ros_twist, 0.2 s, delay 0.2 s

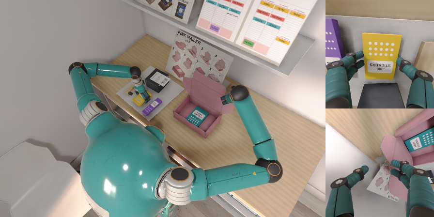R 574 -147 254, 47 25 -84, -76 60 -25, 50, tips 0 -34 145, 12 33 147, -12 33 147. L 381 364 32, 0 0 -100, 5 100 0, 71, tips 0 46 146, 12 -42 146, -12 -42 147. Base. Camera -91 -382 1190, 35 42 -84, 66 -74 -9

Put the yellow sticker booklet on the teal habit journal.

right_twist: {linear: {x: 0.000, y: 0.000, z: 0.000}, angular: {x: 0.00, y: 0.00, z: 0.00}}
right_gripper: {position: 0.051}
right_thumb: {thumb_x: 0.000, thumb_y: 0.000, thumb_z: 0.000}
right_index: {index_x: 0.000, index_y: 0.000, index_z: 0.000}
right_middle: {middle_x: 0.000, middle_y: 0.000, middle_z: 0.000}
left_twist: {linear: {x: 0.001, y: -0.042, z: 0.171}, angular: {x: 0.00, y: 0.00, z: 0.00}}
left_gripper: {position: 0.056}
left_thumb: {thumb_x: 0.000, thumb_y: 0.000, thumb_z: 0.000}
left_index: {index_x: 0.000, index_y: 0.000, index_z: 0.000}
left_middle: {middle_x: 0.000, middle_y: 0.000, middle_z: 0.000}
cmd_vel: {linear: {x: 0.000, y: 0.000}, angular: {z: 0.00}}
